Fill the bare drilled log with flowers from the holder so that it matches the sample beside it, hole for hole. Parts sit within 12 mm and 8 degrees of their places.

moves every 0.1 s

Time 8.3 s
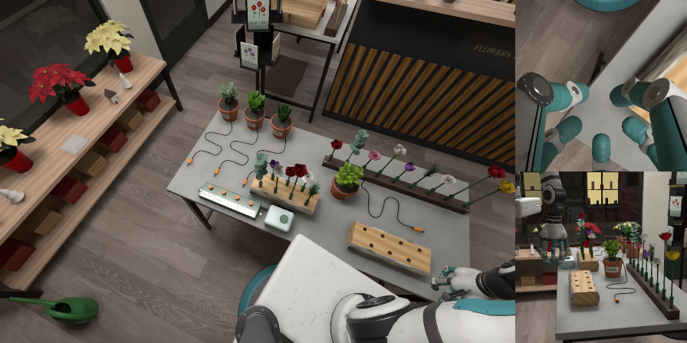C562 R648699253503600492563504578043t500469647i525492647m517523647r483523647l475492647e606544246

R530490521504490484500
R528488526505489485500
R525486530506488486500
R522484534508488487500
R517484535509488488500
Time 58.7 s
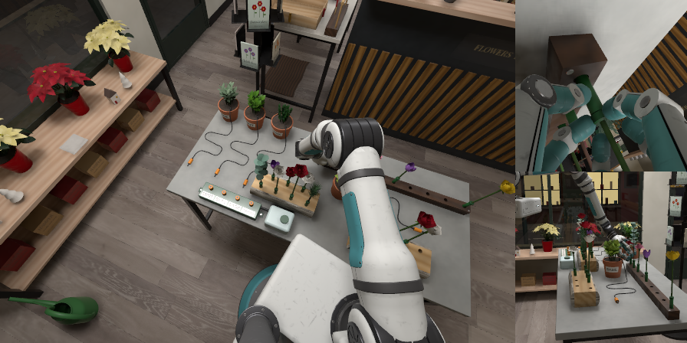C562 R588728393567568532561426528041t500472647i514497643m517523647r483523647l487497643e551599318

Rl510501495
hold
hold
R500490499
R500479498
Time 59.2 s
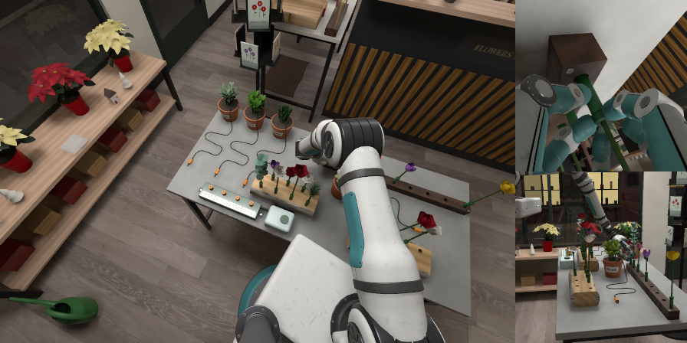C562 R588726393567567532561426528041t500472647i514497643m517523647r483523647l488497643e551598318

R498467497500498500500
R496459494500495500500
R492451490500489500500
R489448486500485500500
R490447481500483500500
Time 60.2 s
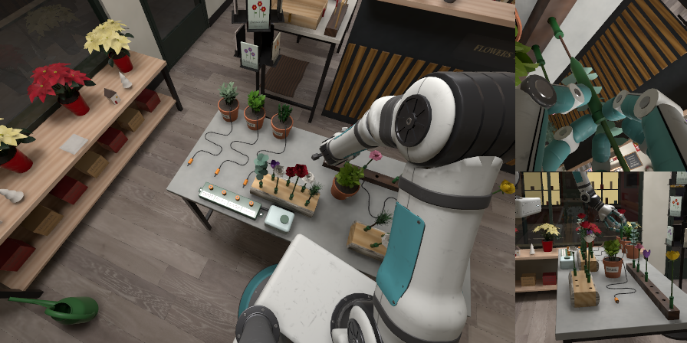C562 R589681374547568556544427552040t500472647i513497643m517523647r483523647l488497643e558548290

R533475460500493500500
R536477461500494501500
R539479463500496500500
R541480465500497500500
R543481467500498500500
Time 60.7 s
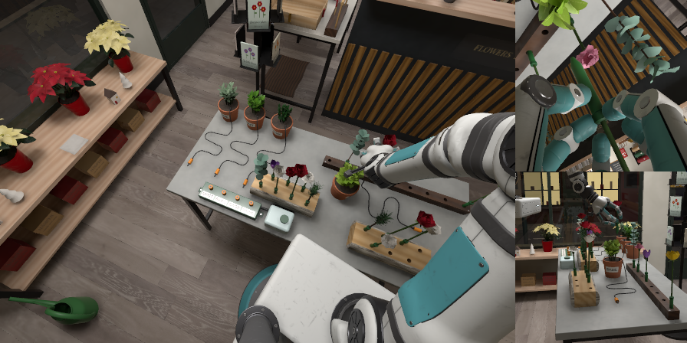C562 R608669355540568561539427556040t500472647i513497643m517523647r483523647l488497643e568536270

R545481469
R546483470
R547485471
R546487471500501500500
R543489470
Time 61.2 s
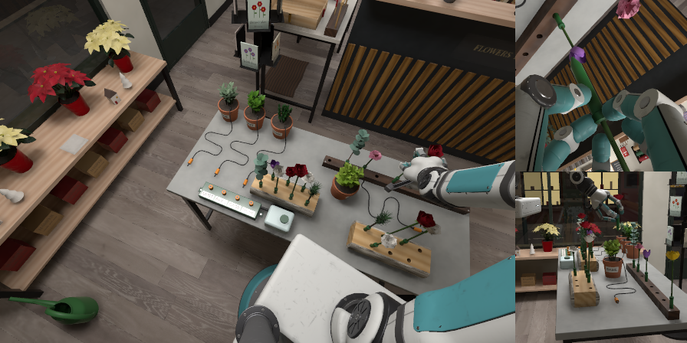C562 R632661339540568561539427556040t500472647i513497643m517523647r483523647l489497643e575532256

R539492466
R537495463
R534499458499500500500
R530503454499499500500
R525508450500498500500
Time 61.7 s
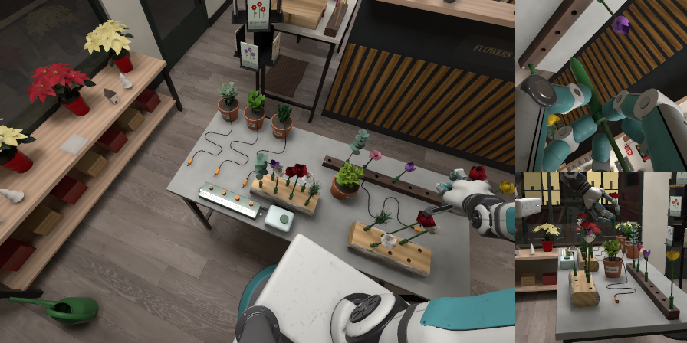C562 R651659319539569561539428557040t500472647i513497643m517523647r483523647l489497643e580531248

R519512448500497500500
R513517448500496500500
R509521448499495500500
R503526450499493500500
R497530453499491500500
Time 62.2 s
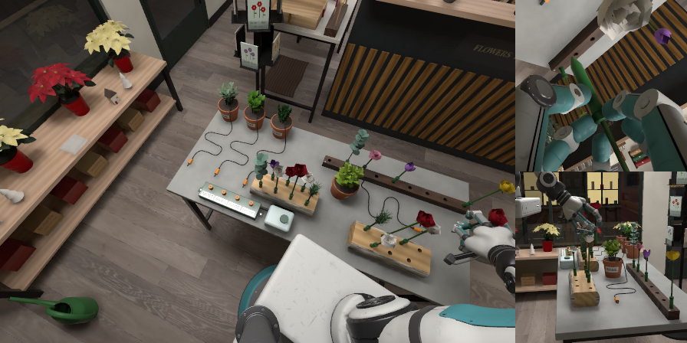C562 R658670291533569564534428560040t500472647i513497643m517523647r483523647l489497643e593535241

R491535457500490500500
R486537461500488500500
R481539468499485500500
R477539476499483500500
R474536488499482500500
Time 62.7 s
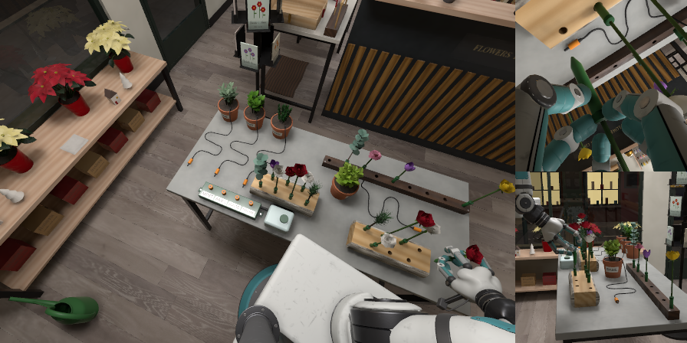C562 R649690273516569570518428567040t500472647i513497643m517523647r483523647l489497643e614548230

R473531500499481500500
R472526510499480500500
R473523516499481501500
R476520517499483500500
R479519515500486500500
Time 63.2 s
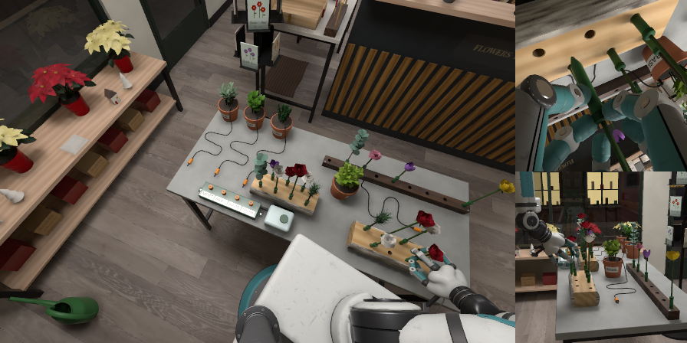C562 R634704278491570571494429570040t500472647i513497643m517523647r483523647l489497643e625560233

R484517510500490500500
R489514506500493500500
R494507503500496500500
hold
hold
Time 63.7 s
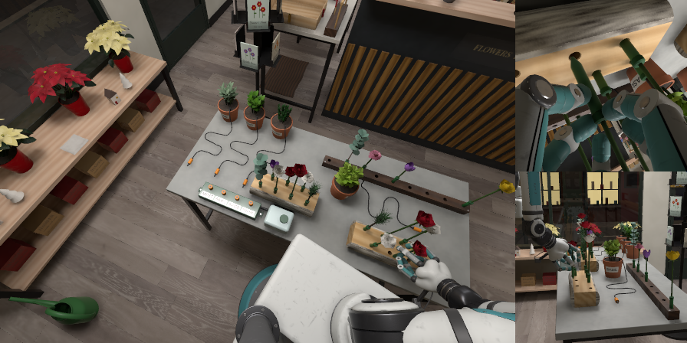C562 R629710281483570569486429569040t500472647i513497643m517523647r483523647l489497643e629565237

hold
hold
R499500500
hold
R498500500
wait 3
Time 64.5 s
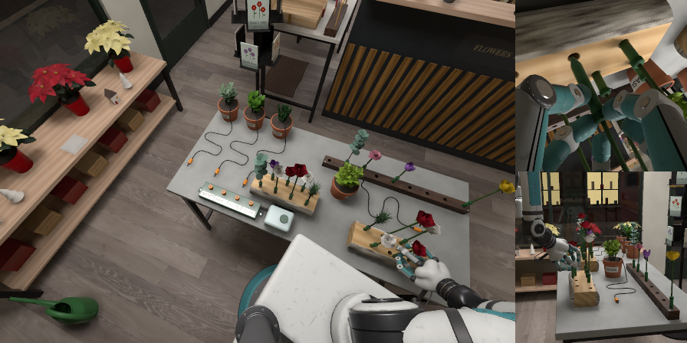C562 R629711281483570569486429569040t500472647i513497643m517523647r483523647l489497643e629566237

R499500502
R498502506501500499500
R499506510
R501509512
R501511508
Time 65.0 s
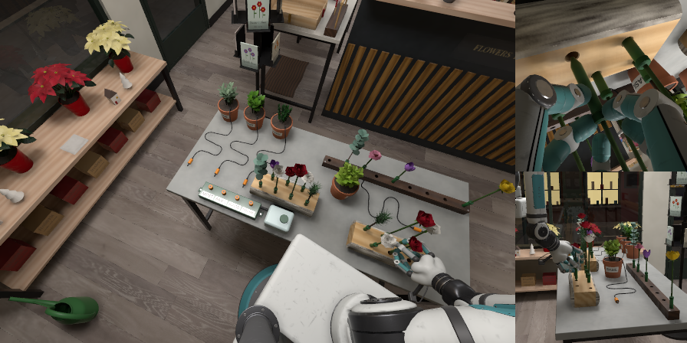C562 R629714286483570570485428568040t500472647i513497643m517523647r483523647l489497643e631568240

R499513502
R499514499
R499514498
R499512498
R499509498
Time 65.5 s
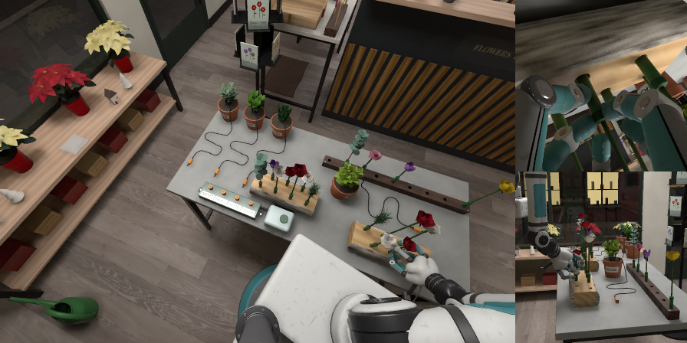C562 R629721285483569570485428568040t500472647i513497643m517523647r483523647l489497643e635575241

R499505499
hold
hold
hold
Ri495500498l504501498
Ri499500500l501500500
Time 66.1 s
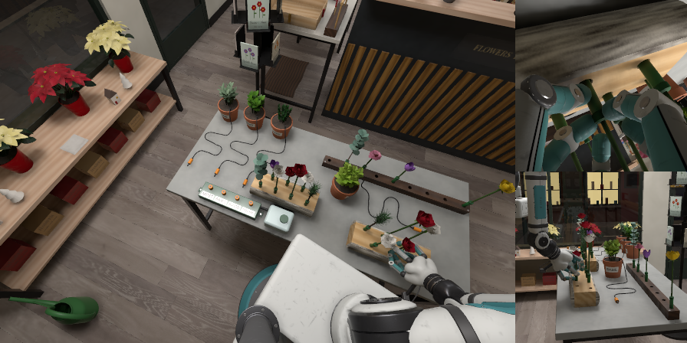C562 R629722285483570570485428568040t500472647i513497644m517523647r483523647l488497643e635577241

R499499499t500499500i501500500m500501500r500501500l499500500
R500499497m501501500r499501500
R501497491t500498500i501499499m501502500r499502500l499499499
R503495483t500498500l499499500
R506492474500501500500t500499500m501501500r499501500
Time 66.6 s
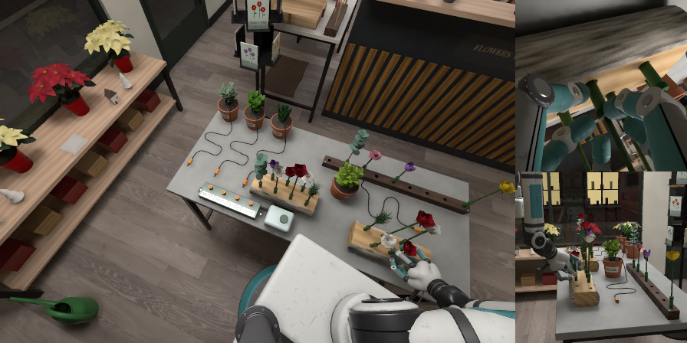C562 R630721280484570570486428568044t500470647i515497643m517524647r483524647l487496643e635576237

R510490468499503500500t500501500i507497502m500499500r500499500l493498502
R516491472496508499500t500502500i510496503m499498500r501498500l489496503
R522492480494514499500i510496503l489496503
R523493489493517500500i507497502l492497502
R524493495493517500500i504498501l495498501
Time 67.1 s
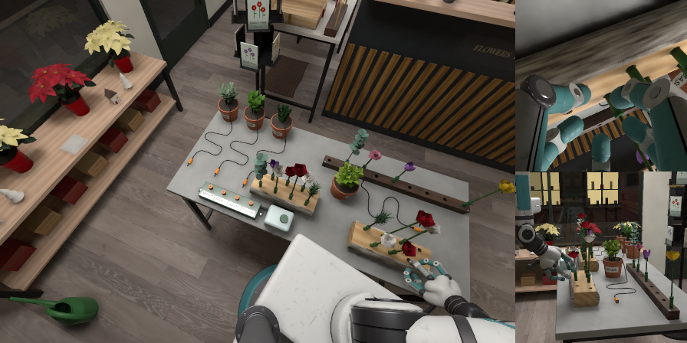C562 R641717269499576565501435576041t500472647i525493646m517523647r483523647l475492646e632569228

R526490501494517500500
R529486506494518500500
R532479513495518500500
R535472519496516500500
R534467524498514500500
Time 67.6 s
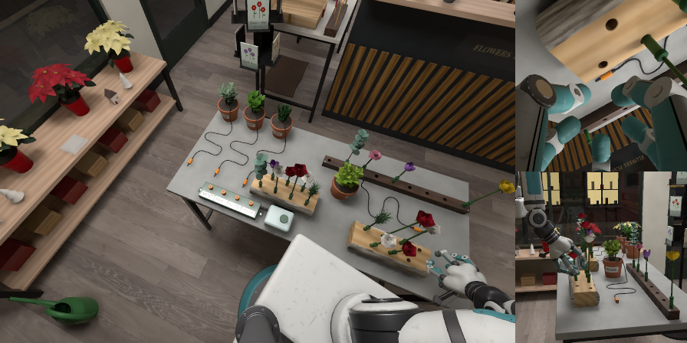C562 R659707275517581556525442577041t500472647i527492646m517523647r483523647l473491647e624558237

R532465528500512500500
R528465531500510500500
R525465533500509499500
R520466537501508499500
R513468540501507499500
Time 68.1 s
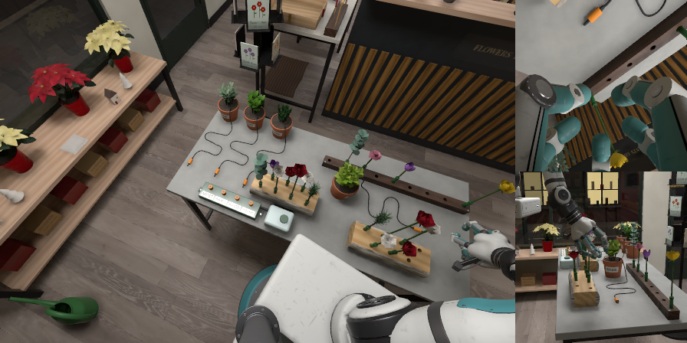C562 R673688293527581552538441571041t500472647i527492646m517523647r483523647l473491647e612548247

R506471544501505499500
R499476548
R495485551
R492493552500498500500
R489502551500495500500
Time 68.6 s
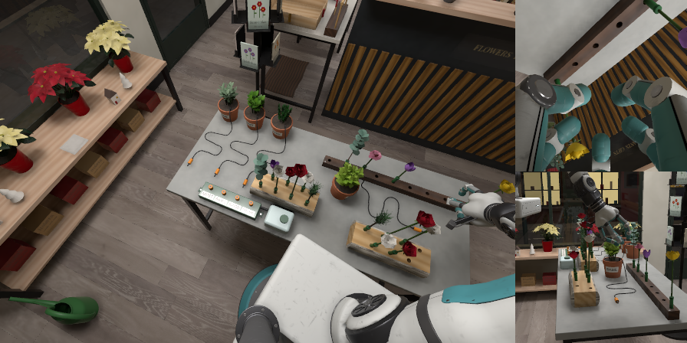C562 R672680320528581552539441571041t500472647i527492646m517523647r483523647l473491647e604545258

R487510549501492500500
R485522542501488500500
R484532534502485499500
R484539526503482499500
R485541521504481499500
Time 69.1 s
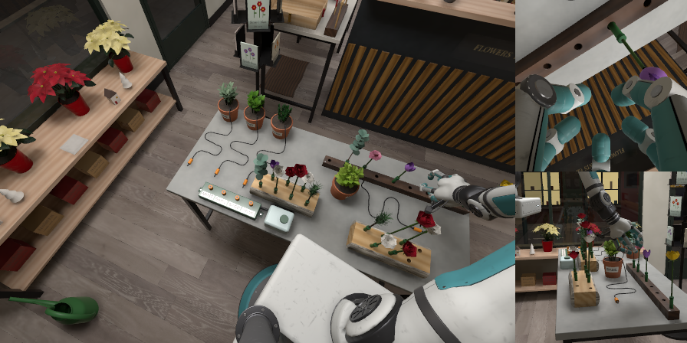C562 R663696340515579559519439577040t500472647i527492647m517523647r483523647l473491647e610557271

R485542519506482499500
R486542519507483499500
R489540521507486499500
R493536524505490500500
R496530524503495500500
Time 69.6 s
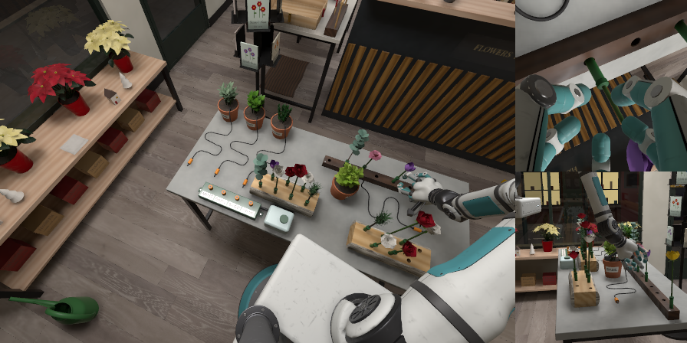C562 R657717353499573569500431573040t500472647i527492647m517523647r483523647l473491647e621579281

R498524523
R498519520
R499517518
R500514515
R500511511
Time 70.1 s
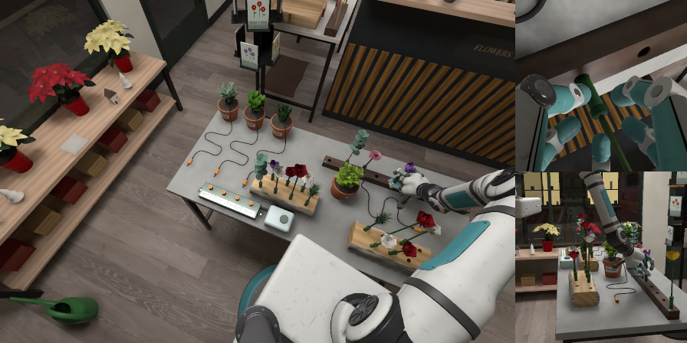C562 R657727363499572569499431572040t500472647i527492647m517523647r483523647l473491647e621592287

R500505506
hold
hold
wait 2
Ri494502501l506502501
Ri493502499l508503499
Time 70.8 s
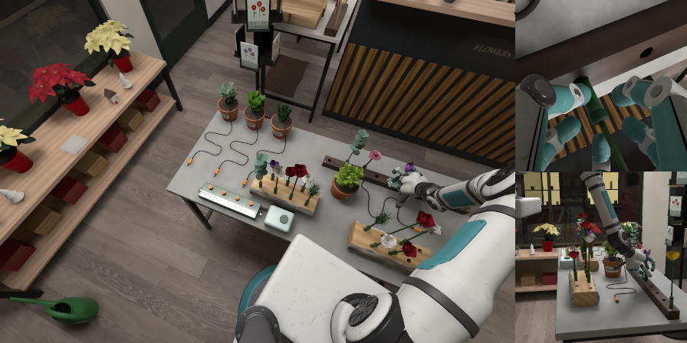C562 R657728364499572569499431572040t500472647i526492647m517523647r483523647l474491647e621593288

Ri490503497l510503497
Ri488503495l512504495
Ri489503495l511504494
Ri490503496l510503496
Ri490503496l510503495
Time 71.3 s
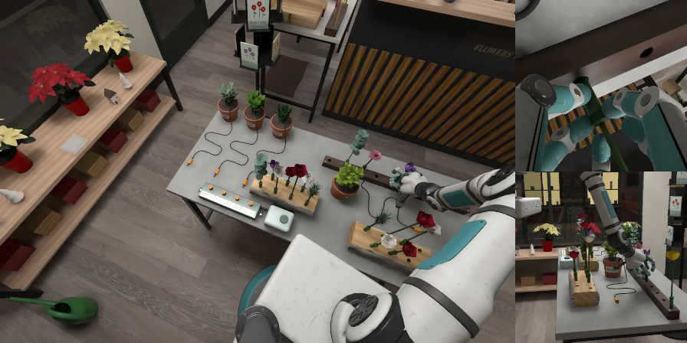C562 R657728364499572569499431572041t500472647i514496643m517523647r483523647l486496643e621593288

Ri490503495l511502495
hold
hold
R499490499i490501495
R500480498
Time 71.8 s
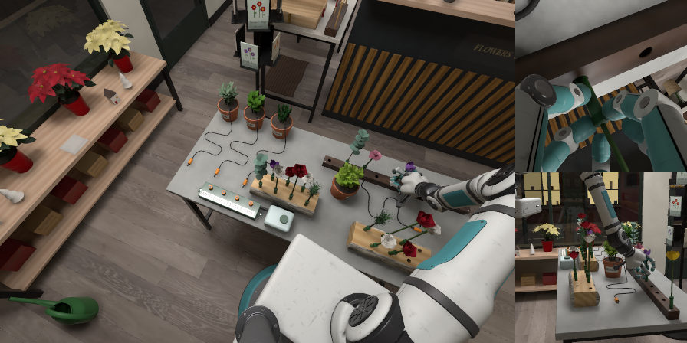C562 R657727364499572569500431572040t500472647i513497643m517523647r483523647l487498643e620592288

R501470496
R502464492500502500500
R505457484500505500500
R508454476500507500500
R511452471500509500500
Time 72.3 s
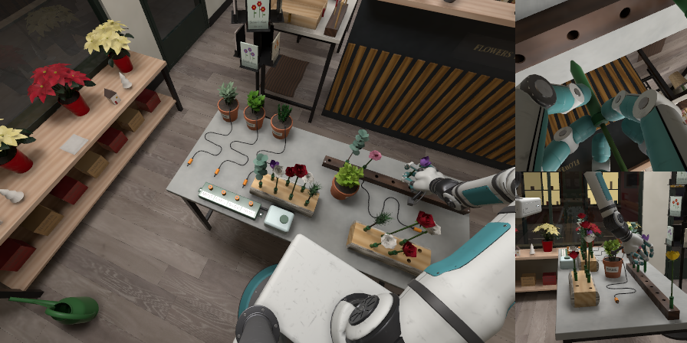C562 R659707358504572569504431572040t500472647i512497643m517523647r483523647l487498643e617574281

R511453470500509501500
R511454468500509501500
R512456466500509500500
R512460461500510500500
R511466457500510501500
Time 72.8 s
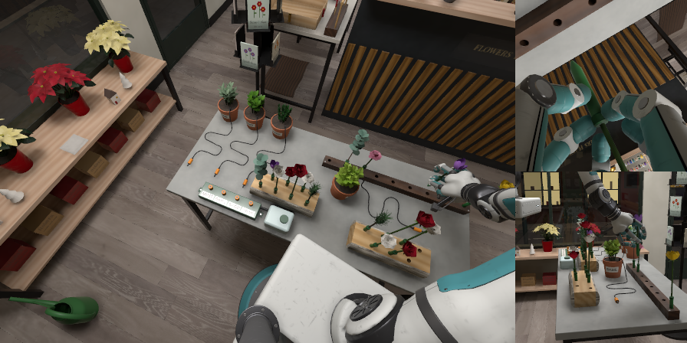C562 R666683340516572567517431570040t500472647i512497643m517523647r483523647l487498643e609553267

R510475452500509501500
R509484448500508501500
R507494445500506500500
R505503445500505500500
R502514446
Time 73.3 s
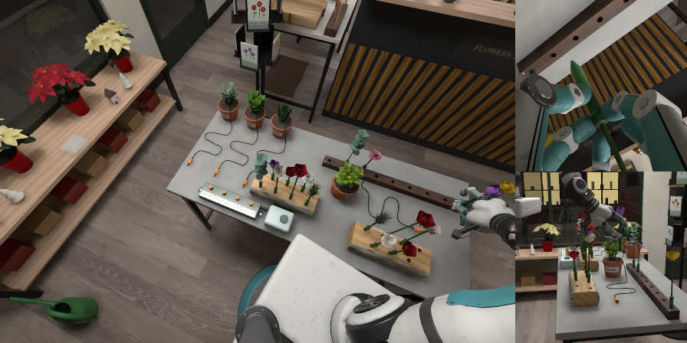C562 R671677313524572565527431567040t500472647i512497643m517523647r483523647l487498643e606545252

R499522448500501501500
R494527451499499501500
R488530455499497501500
R481531459500492500500
R477530463500488500500
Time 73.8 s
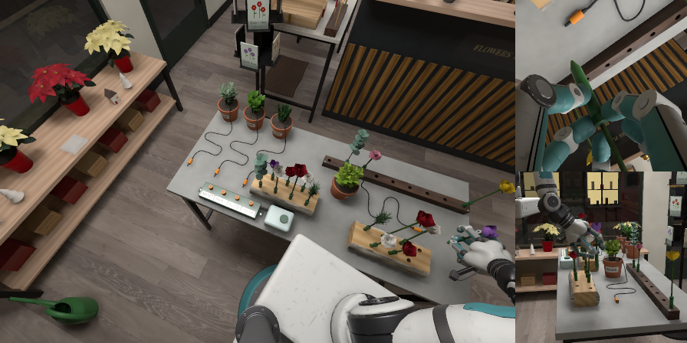C562 R666692288520573566525431568040t500472647i512497643m517523647r483523647l487498643e617551241

R476525472500485500500
R478520481499482501500
R480517488499481501500
R482514491499480500500
R482513493500480500500
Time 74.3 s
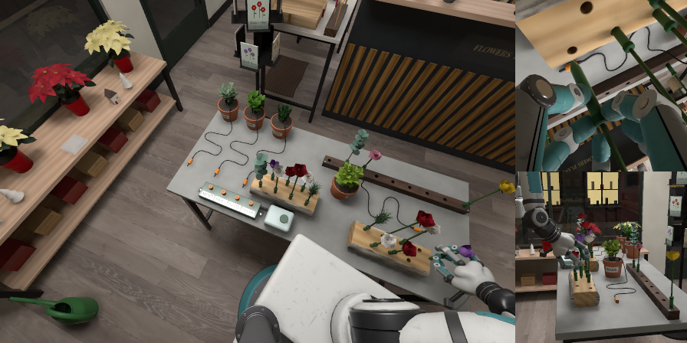C562 R654703278497573568502432573040t500472647i512497643m517523647r483523647l487498643e625560234

R483513494500481500500
R484513494499483500500
R487511495499486500500
R490511497500489500500
R492510498500492500500
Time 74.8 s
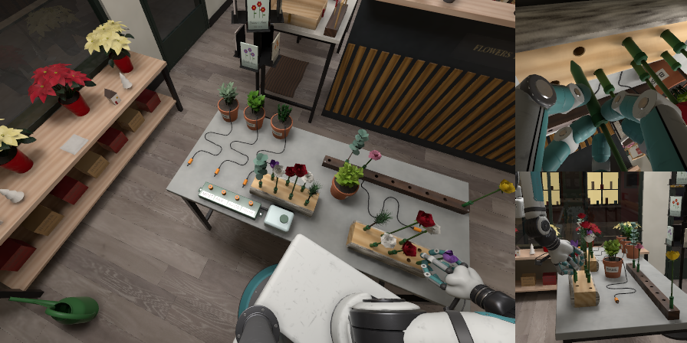C562 R647710275478573564481432571040t500472647i512497643m517523647r483523647l487498643e630567234

R496506499
hold
hold
hold
R496499502501500500500
R493500506
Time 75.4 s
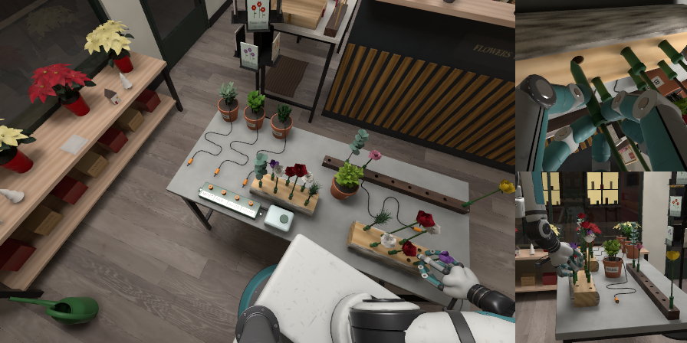C562 R645712275476573564478432570040t500472647i512497643m517523647r483523647l487498643e631568234

R495504510
R498508512
R499512508
R499513502
R500514498
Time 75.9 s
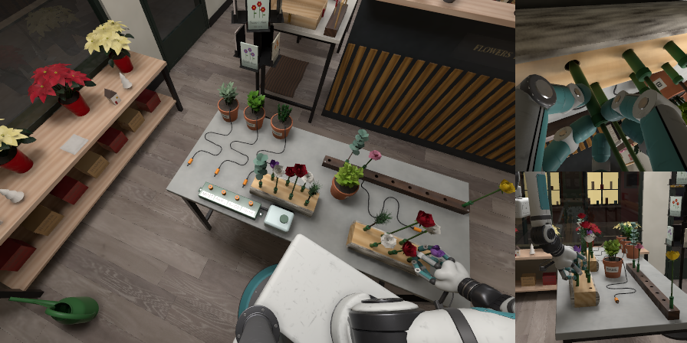C562 R644717279475573564478432570040t500472647i512497643m517523647r483523647l487498643e633573237

R499514498
R499512498
R499509499
R499504499
hold
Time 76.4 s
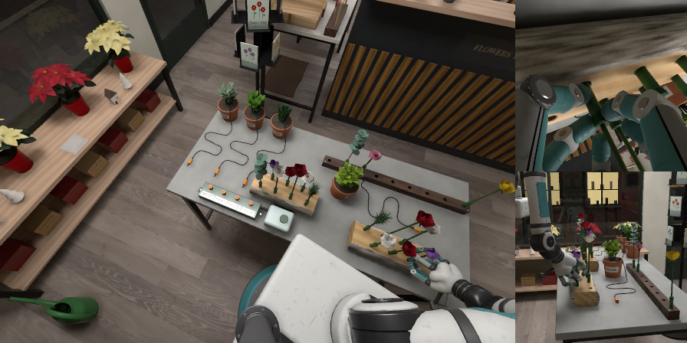C562 R644723279476573564478431570040t500472647i512497643m517523647r483523647l487498643e636578237

hold
hold
hold
Ri495500498l505500498
Ri499500500l501500500
R499499499t500499500i501500500m500501500r500501500l499500500
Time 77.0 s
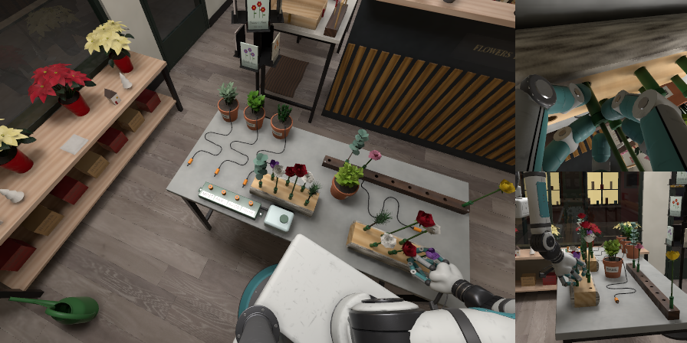C562 R644723279476573564478432570040t500472647i513497644m517523647r483523647l487497644e636578237

R500498498m501501500r499501500
R501493493t500498500i501500499m501502500r499502500l499500499
R503487487t500498500l499499499
R506478479t500499500i501499499m501501500r499501500
R509472473500502500500t500501500i503498501m500499500r500499500l497498501
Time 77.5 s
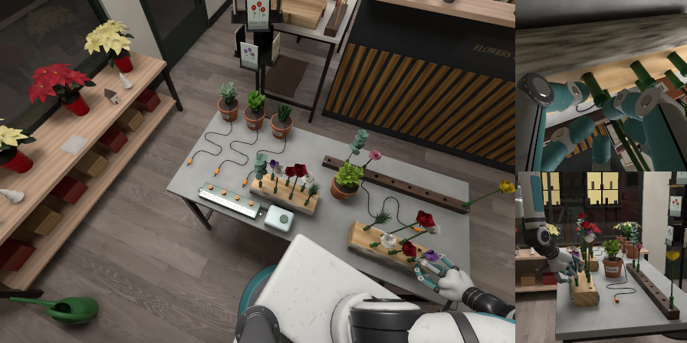C562 R647716272476573564478432570045t500469647i514497643m518524647r482524647l485497643e634573233

R511471471499508500500t500502500i509496502m499498500r501498500l492496502
R511474472498514500500i511496503l490496503
R510481478498517499500m499499500r501499500l491496502
R508488485497518499500i506498502
R506493491497517500500
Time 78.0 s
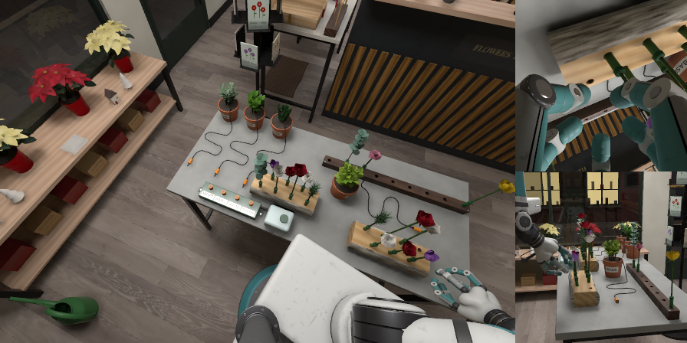C562 R653706261495576565498435576041t500471647i525492646m517523647r483523647l475492646e626562224

R505495494498515500500
R504496496498512500500i501499500
R503496497498511500500
R502496499498510500500
R502495500499510500500
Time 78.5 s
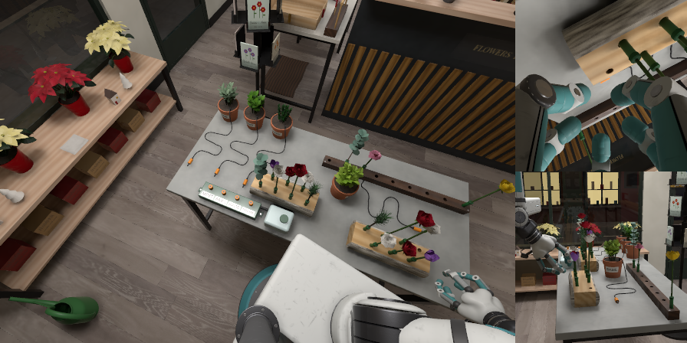C562 R656704259509578562515437576041t500471647i527491646m517523647r483523647l474492646e623558223

R503491503499512500500
R505488507499514500500
R506480516499516500500
R506472524499517500500
R506465533500516499500
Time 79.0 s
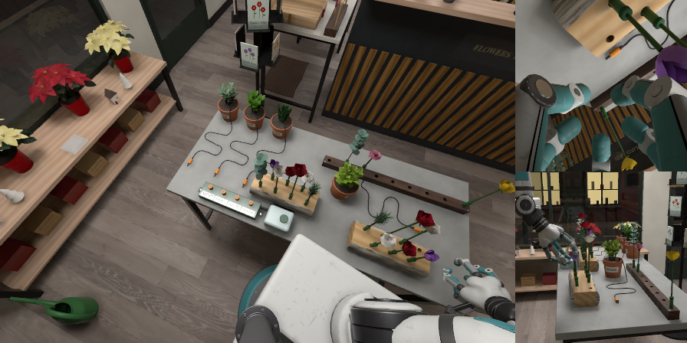C562 R660694267525579556536439570041t500471647i527491646m517523647r483523647l474492646e614549230

R506462538502514498500
R505461540503511498500
R504462541503509499500
R502463543502507499500
R500465544502506498500
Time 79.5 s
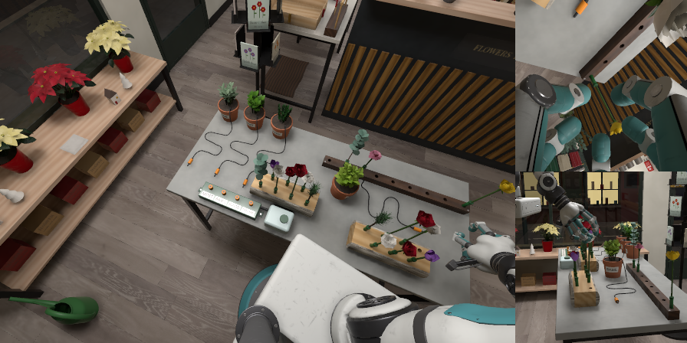C562 R662673289537576553547435560041t500471647i527491646m517523647r483523647l474492646e595536242

R496468546503505498500
R493472547503504498500
R488479549502504498500
R483485549
R478493546
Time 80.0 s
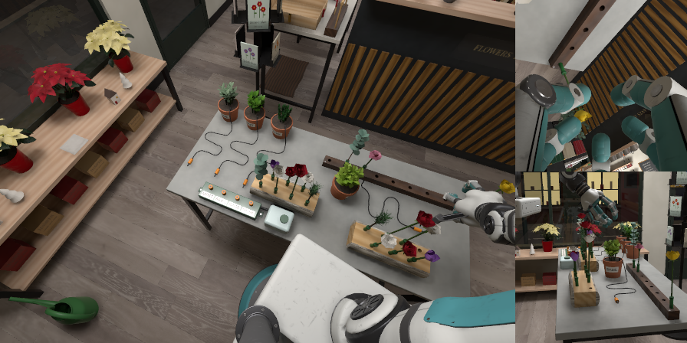C562 R657662315543573552549432555041t500471647i527491646m517523647r483523647l474492646e582532249

R476500543
R472508540
R471511536500499500500
R481508521
R493502506
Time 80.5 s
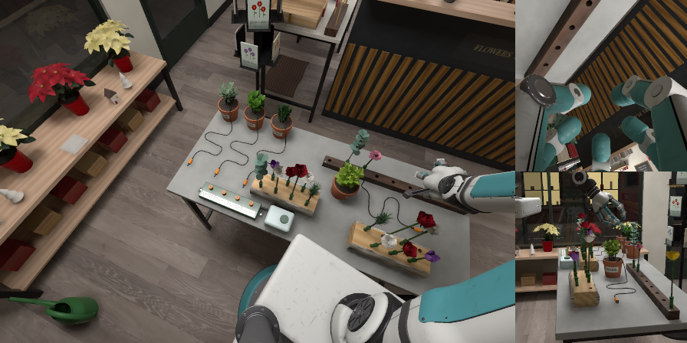C562 R645665332543574552548432556041t500471647i527491646m517523647r483523647l474492646e580534258

hold
hold
hold
hold
R501500499
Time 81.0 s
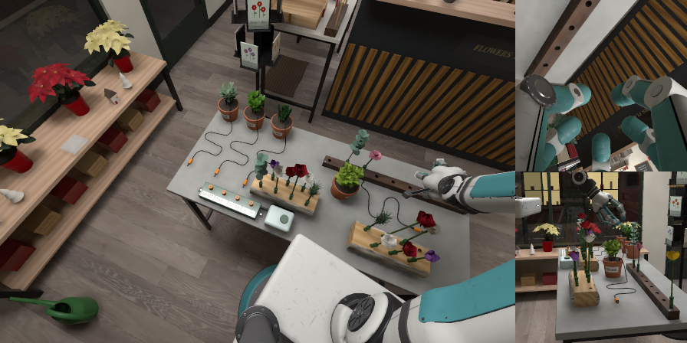C562 R644666332543574553548432556041t500471647i527491646m517523647r483523647l474492646e580534258

hold
R501499498
hold
hold
hold
R484507514500499501500
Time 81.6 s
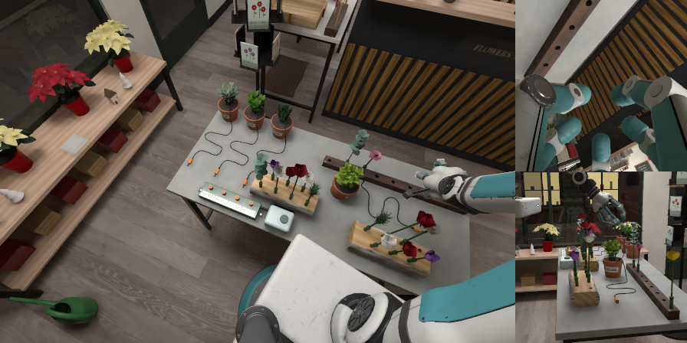C562 R645666332543574553548432556041t500471647i527491646m517523647r483523647l474492646e580534258

R467514530499498501500
R459517536
R458516535
R457515532499500501500
R456513529499501501500
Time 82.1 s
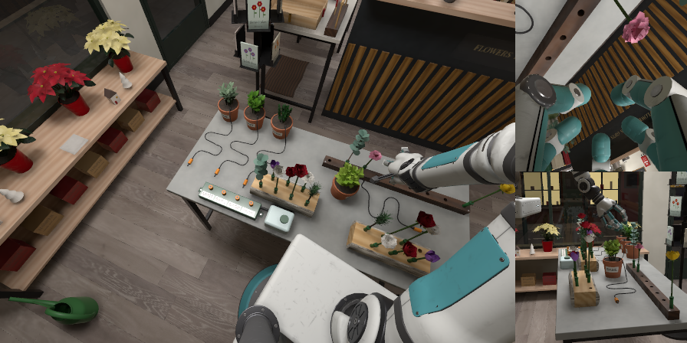C562 R625674350541575552548434558041t500471647i527491646m517523647r483523647l474492646e576539272

R454512527500502501500
R453513525500503501500
R453514525500504500500
R454516526500506500500
R457519529501508500500
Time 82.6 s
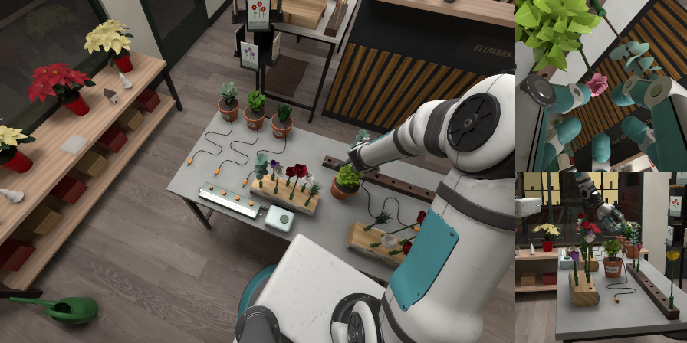C562 R600682364545576548552435555041t500471647i527491646m517523647r483523647l474492646e565545286

R461521531502510499500
R466524533503513497500
R471527534503516496500
R479527530503517497500
R487526524502518497500
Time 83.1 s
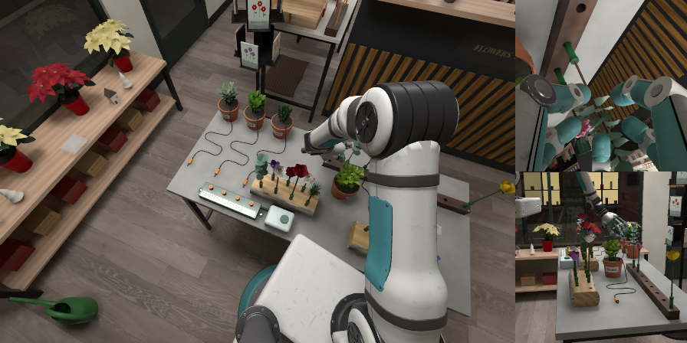C562 R583696382559571538560430538041t500471647i527491646m517523647r483523647l474492646e551565304

R495523517502519498500
R500521512501519498500
R504518509501518498500
R506517506501518499500
R509517503500518500500
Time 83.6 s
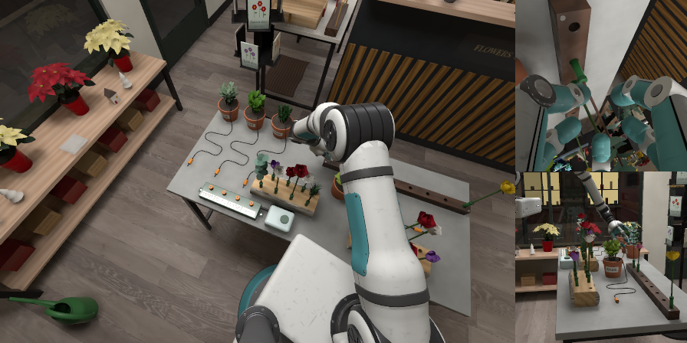C562 R583708389572568515567427514041t500471647i527491646m517523647r483523647l474492646e547586314

R512517502500519500500
R513516501500519499500
R513516501500519499500
R513515501501518500500
R512513500501516500500
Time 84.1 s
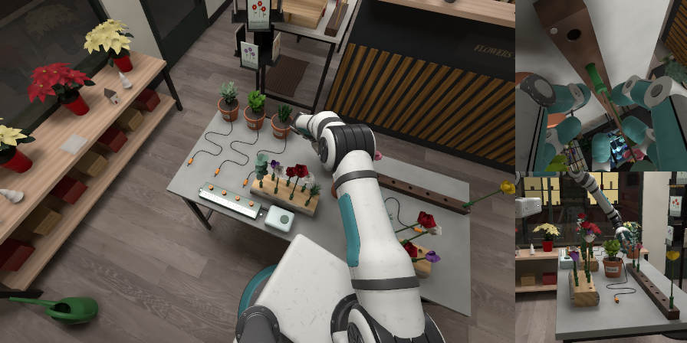C562 R590717389573568489567427490041t500471647i527491646m517523647r483523647l474492646e550607319

R510510500500513500500
R509509499500509500500
R513509496500505500500
R518509493
R522510492
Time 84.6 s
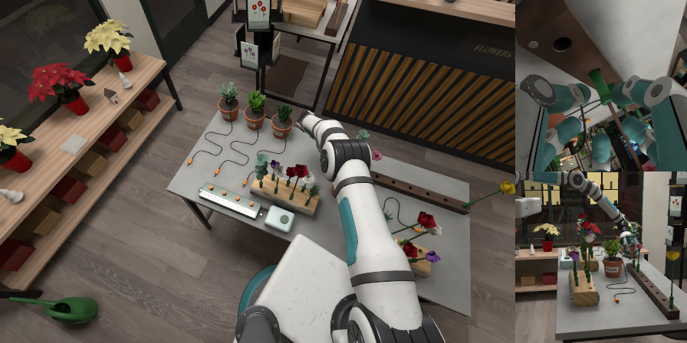C562 R597723388570568478565427480041t500471647i527491646m517523647r483523647l474492646e555619320

R522511492
R520510492
R516507494
R509503496
hold
